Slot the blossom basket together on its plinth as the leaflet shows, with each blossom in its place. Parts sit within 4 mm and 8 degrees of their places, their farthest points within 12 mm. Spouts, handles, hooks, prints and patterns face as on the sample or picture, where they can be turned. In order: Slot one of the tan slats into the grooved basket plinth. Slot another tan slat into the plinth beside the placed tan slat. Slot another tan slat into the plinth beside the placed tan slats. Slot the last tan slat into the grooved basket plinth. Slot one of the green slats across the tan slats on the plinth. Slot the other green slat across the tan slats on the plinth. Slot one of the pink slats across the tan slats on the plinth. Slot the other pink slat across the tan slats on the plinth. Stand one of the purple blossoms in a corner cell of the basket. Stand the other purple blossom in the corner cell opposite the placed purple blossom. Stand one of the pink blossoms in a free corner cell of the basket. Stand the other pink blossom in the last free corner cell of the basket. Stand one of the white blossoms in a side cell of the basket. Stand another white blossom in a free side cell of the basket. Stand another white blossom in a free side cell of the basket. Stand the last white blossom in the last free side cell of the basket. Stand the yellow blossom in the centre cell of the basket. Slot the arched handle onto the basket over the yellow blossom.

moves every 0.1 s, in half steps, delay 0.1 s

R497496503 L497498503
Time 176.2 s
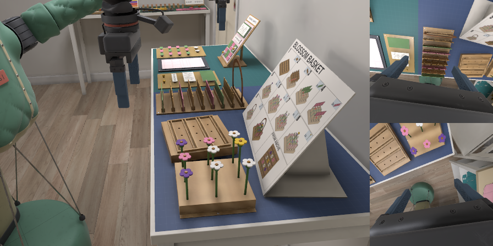C530 R467568402500600500497500400110e361489335 L526563537500600500497500400110e436526625

B500500494
R498496501 B500500480
L497496499 B500500461
B500500447
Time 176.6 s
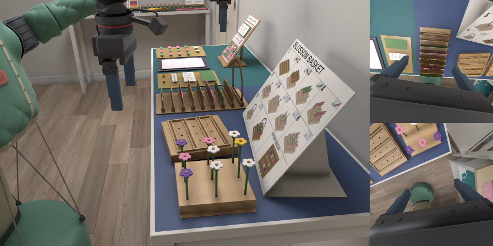C530 R463568397500600500493500400110e357489334 L528563530500600500493500400110e438526622

R497498497 B500500442
B500500444
B500500454
B500500472
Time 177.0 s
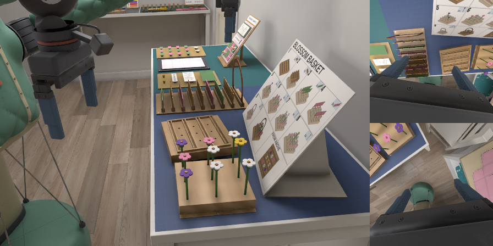C530 R445568373500600501478501403110e331490328 L529563494500600500478500403110e456526600

hold
hold
hold
hold
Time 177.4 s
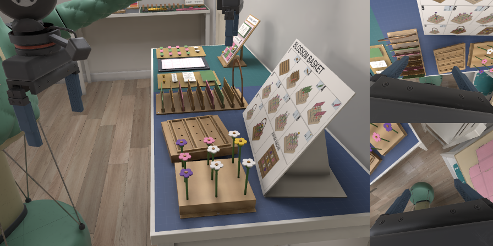C530 R441568369500600500475500403110e323489328 L530563488500600500475500403110e461526593

hold
hold
hold
hold
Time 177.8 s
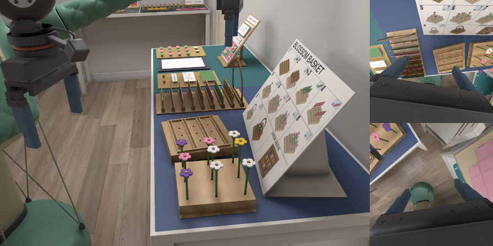C530 R441568368500600500474500403110e322490328 L529563487500600500474500403110e461526593

hold
hold
L493504509500506500460
L488510518500514500460
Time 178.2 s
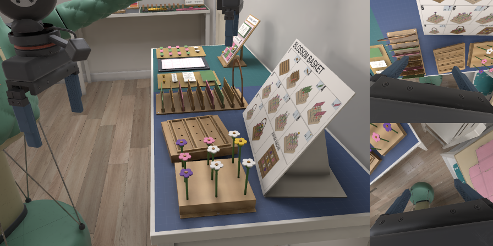C530 R441568369500600500475500403110e323489328 L529563487500600500474500403110e461526593

L482522531500524500460
L477530541500534500460
L473538547500538500460
L473536547498538501460e493530542
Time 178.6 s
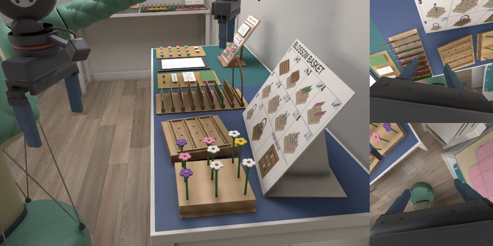C530 R441568369500600500475500403110e323489328 L526569494500600500457500410054e460529599

L473536547498540501475e491530542
L473536545500540500500e490530540
L473538545500540500500e491532538
L473538545500540500500
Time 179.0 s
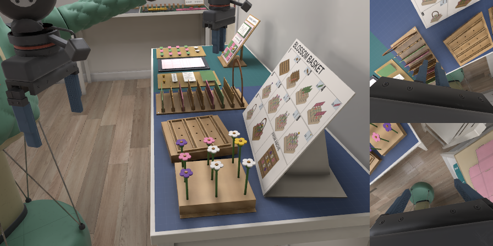C530 R441568369500600500475500403110e323490328 L521577503500600500433500426019e457535610

L473536547500540500500
L473536545500538500500
L473538547500538500500
L473538547501538502500
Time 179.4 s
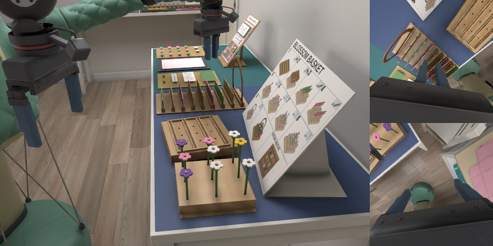C530 R441568369500600500475500403110e323489328 L516585512501600500415500447019e453541620

L472542548501540502500e482530537
L473546545500540500500e482528535
L473556545500540500500e482534535
L475566540500536500500e483536533
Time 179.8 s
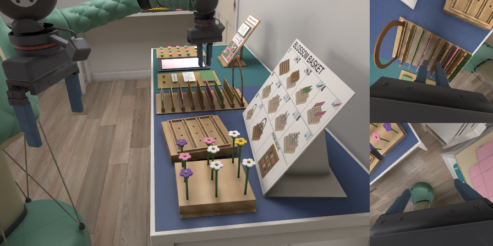C530 R441568369500600500475500403110e323490328 L510594521500600500404500473019e448546630

L480572531500528500500e488534524
L487570520500516500500
L493548509500506500500
L497530503500502500500
